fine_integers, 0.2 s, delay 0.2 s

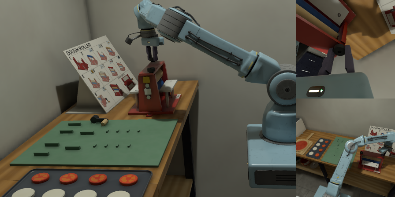R 571 -322 183, 0 1 -100, 79 -61 -1, 28. Base. Camera 189 1203 469, 25 -93 -29, -97 -23 -11
57116,-32240,18285,-28156,-13758,-73,2808,0,0,0

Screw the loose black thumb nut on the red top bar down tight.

56459,-32875,18277,-31320,-2806,-88,1827,3,-15,-3
